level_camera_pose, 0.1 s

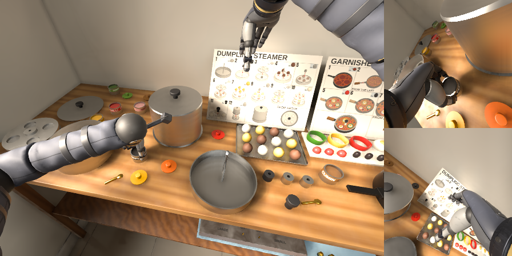R 147 183 482, 0 100 0, 15 0 99, 96, tips 15 -12 123, 21 106 124, 4 106 125, -13 107 122, -28 104 102. L -191 478 400, -1 100 -1, 56 0 -83, 32, tips 15 -14 124, 16 -77 125, 6 -44 71, -10 -40 63, -21 -39 57. Base. Head 8 43. Camera 1377, 0 68 74, 100 0 0
R537546371500600500515500599096t500500500i500500500m500500500r500500500l500500500 L452620350499600499556500417032t500500500i500500500m500500500r500500500l500500500 B500500500 E500500

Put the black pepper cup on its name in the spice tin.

L451612350499600500550500413016t502476495i502524495m500500498r500500498l501499498
